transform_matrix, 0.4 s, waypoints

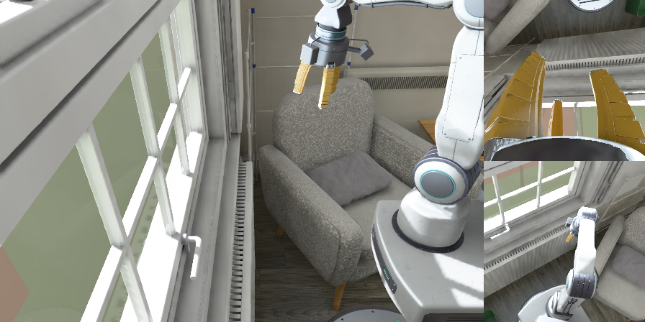R 302 -206 1217, 10 -8 -99, -14 99 -10, 70. Camera 444 626 1614, 5 -82 -58, -100 -3 -4
matrix: -0.986 -0.137 0.100 0.302 -0.146 0.986 -0.084 -0.206 -0.087 -0.098 -0.991 1.217; gripper: 0.070

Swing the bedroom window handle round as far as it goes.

matrix: -0.879 -0.328 0.347 0.385 -0.384 0.917 -0.106 -0.102 -0.284 -0.227 -0.932 1.149; gripper: 0.065
